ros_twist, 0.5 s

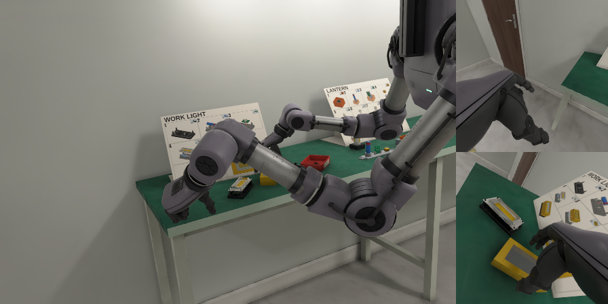R 483 -443 48, 0 0 -100, 100 1 0, 76, tips 15 1 125, 25 93 126, 5 92 126, -11 40 66, -27 38 59. L 607 134 143, -3 -51 -86, -100 -3 5, 58, tips 15 3 124, 25 -95 126, 5 -44 74, -11 -40 66, -27 -38 59. Base. Camera 337 881 493, 21 -94 -27, -98 -19 -10

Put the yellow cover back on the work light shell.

right_twist: {linear: {x: 0.001, y: 0.002, z: -0.037}, angular: {x: 0.00, y: 0.00, z: 0.00}}
right_gripper: {position: 0.062}
right_thumb: {thumb_x: 0.000, thumb_y: 0.012, thumb_z: 0.000}
right_index: {index_x: -0.001, index_y: -0.009, index_z: 0.000}
right_middle: {middle_x: 0.000, middle_y: -0.015, middle_z: 0.000}
right_ring: {ring_x: 0.000, ring_y: 0.000, ring_z: 0.000}
right_little: {little_x: 0.000, little_y: 0.000, little_z: 0.000}
left_twist: {linear: {x: 0.000, y: 0.000, z: 0.000}, angular: {x: 0.00, y: 0.00, z: 0.00}}
left_gripper: {position: 0.058}
left_thumb: {thumb_x: 0.000, thumb_y: 0.000, thumb_z: 0.000}
left_index: {index_x: 0.000, index_y: 0.000, index_z: 0.000}
left_middle: {middle_x: 0.000, middle_y: 0.000, middle_z: 0.000}
left_ring: {ring_x: 0.000, ring_y: 0.000, ring_z: 0.000}
left_little: {little_x: 0.000, little_y: 0.000, little_z: 0.000}
cmd_vel: {linear: {x: 0.000, y: 0.000}, angular: {z: 0.000}}
